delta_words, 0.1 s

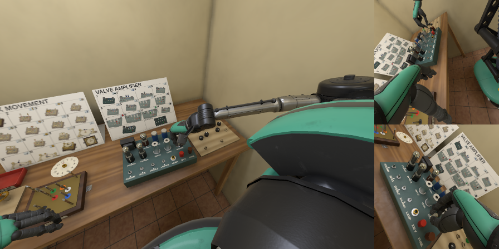R -31 437 349, 1 100 1, -81 0 59, 2, tips 16 38 124, 24 53 125, 6 56 125, -10 42 56, -22 41 51. L -379 426 17, 0 100 0, -62 0 -79, 96, tips 15 12 123, 21 -106 124, 4 -106 125, -13 -107 122, -28 -104 102. Base. Head -37 42. Camera 589, 1 68 73, 100 -1 0

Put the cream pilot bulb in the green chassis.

R left 27 down 23 near 14 tipnear 1 ccw 14 close 2t502513495i498493497m500492496r500500500l501499500 L right 0 B500500500
